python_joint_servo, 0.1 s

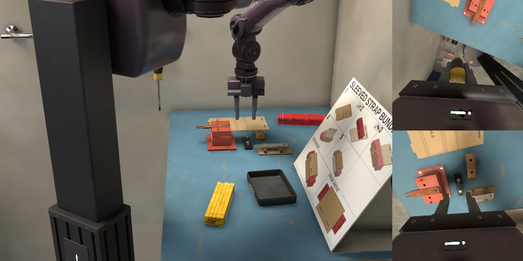R joints 88 18 -121 82 -59 2 -54, 495 -89 100, 1 0 -100, 49 -87 0, 40. L joints 116 43 -118 126 -71 9 131, 379 157 268, 0 0 -100, -64 -77 0, 29. Torso joints 911. Base. Camera -843 -795 707, 76 51 -40, 55 -84 -2
right.servo_j([1.540, 0.308, -2.104, 1.432, -1.024, 0.032, -0.938])
right.gripper.move(0.040)
left.servo_j([2.016, 0.744, -2.068, 2.204, -1.231, 0.150, 2.285])
left.gripper.move(0.029)
torso.move(0.911)
base.move(0.000, 0.000, 0.000)

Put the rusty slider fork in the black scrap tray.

right.servo_j([1.514, 0.296, -2.013, 1.457, -1.108, -0.015, -0.619])
right.gripper.move(0.041)
left.servo_j([2.016, 0.744, -2.068, 2.202, -1.231, 0.151, 2.284])
left.gripper.move(0.000)
